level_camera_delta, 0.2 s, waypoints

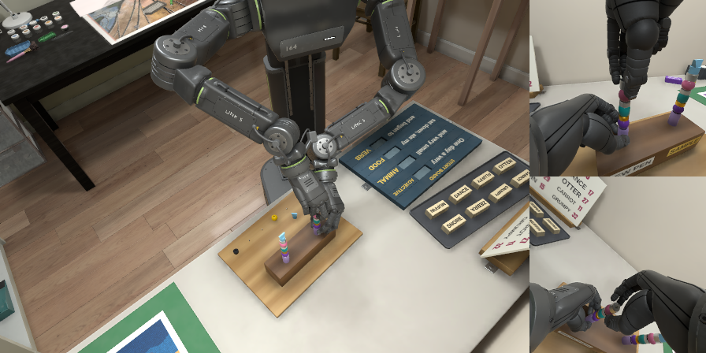R 27 739 492, -1 100 1, 57 2 -82, 22, tips 13 22 104, 20 56 105, 5 57 105, -9 34 52, -18 33 48. L 30 825 493, -47 74 -48, -67 5 74, 11, tips 13 -27 105, 20 -51 105, 4 -50 104, -9 -36 47, -18 -35 43. Base. Camera 906, -10 77 63, 99 13 0

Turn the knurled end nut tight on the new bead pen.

R499499497500447499501t500500500i500501500m500500500r500500501l501500500 L500500500500500500489t500488496i499507498m500504498r500500500l500500500
